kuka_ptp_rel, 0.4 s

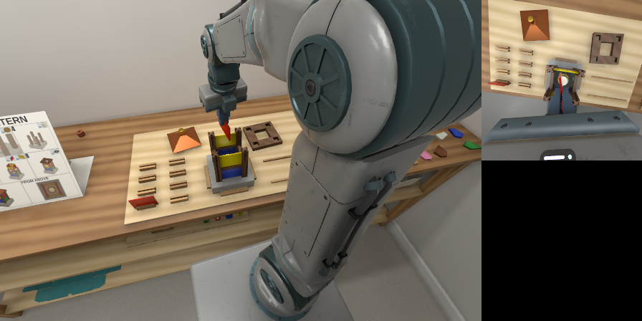R joints -17 0 -12 115 1 56 -5, 464 40 272, 15 2 -99, 17 -99 0, 3. Torso joints 527. Camera -4 128 682, 60 -18 -78, -29 -96 0

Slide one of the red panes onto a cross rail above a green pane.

PTP_REL {A1 3.09, A2 -0.63, A3 -2.55, A4 3.18, A5 -0.74, A6 -2.69, A7 6.02}
GRIP(0.0)
